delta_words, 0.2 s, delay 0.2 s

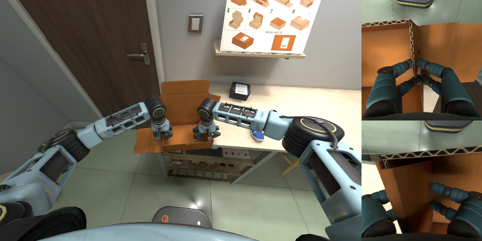R 140 567 359, 14 99 0, -99 14 -2, 28, tips 18 -22 109, 19 22 110, -19 23 110, -19 -22 109. L -92 534 352, 2 100 8, -100 2 0, 0, tips 19 -3 125, 19 -16 129, -19 -7 126, -19 7 126. Base. Camera 574, 0 76 65, 100 0 0

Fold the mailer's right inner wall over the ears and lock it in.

R down 4 tipaway 0 close 4t500502500i500497500m500497499r500503500 L down 1 tipaway 0t500485489i500517493m500512494r500488494 B500500500
